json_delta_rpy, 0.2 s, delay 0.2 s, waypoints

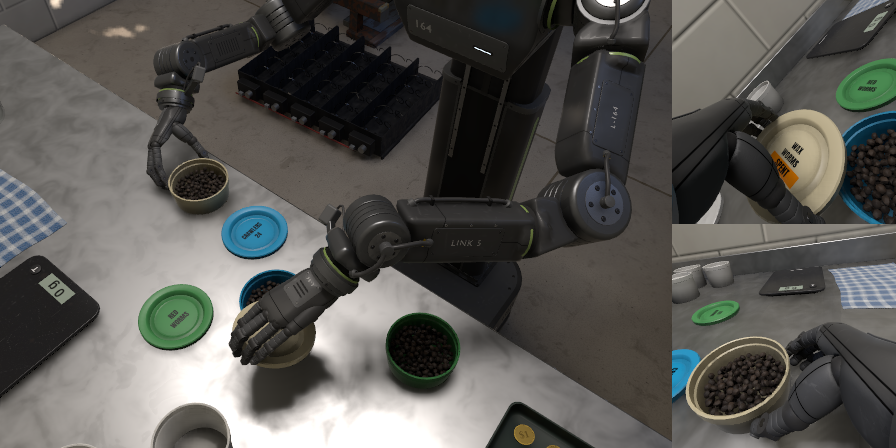R 528 -274 26, 13 73 -67, 98 -17 0, 69, tips 13 -2 104, 17 80 105, 3 80 105, -11 81 102, -24 81 89. L 683 86 77, 22 -12 -97, -91 34 -24, 81, tips 14 17 99, 17 -98 99, 4 -99 99, -11 -95 99, -23 -91 83. Camera 933 388 770, -50 -40 -77, -62 78 0

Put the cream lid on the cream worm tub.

{"right": {"position": {"x": 0.1, "y": -0.3, "z": -0.6}, "rotation": {"roll": 0.2, "pitch": 0.0, "yaw": -0.1}, "grip": 0.85, "thumb": {"thumb_x": 0.2, "thumb_y": -0.3, "thumb_z": -0.3}, "index": {"index_x": 0.0, "index_y": -0.3, "index_z": -0.3}, "middle": {"middle_x": 0.0, "middle_y": 0.2, "middle_z": 0.0}, "ring": {"ring_x": 0.0, "ring_y": -0.1, "ring_z": 0.0}, "little": {"little_x": 0.0, "little_y": -0.2, "little_z": 0.1}}, "left": {"position": {"x": -47.2, "y": -96.8, "z": 11.6}, "rotation": {"roll": -3.3, "pitch": -6.9, "yaw": -0.9}, "thumb": {"thumb_x": -2.0, "thumb_y": -7.0, "thumb_z": 3.0}, "index": {"index_x": -0.3, "index_y": 6.5, "index_z": 2.6}, "middle": {"middle_x": 0.0, "middle_y": 1.3, "middle_z": 0.5}, "ring": {"ring_x": 1.0, "ring_y": 4.0, "ring_z": 1.0}, "little": {"little_x": -0.1, "little_y": -1.0, "little_z": 0.0}}}
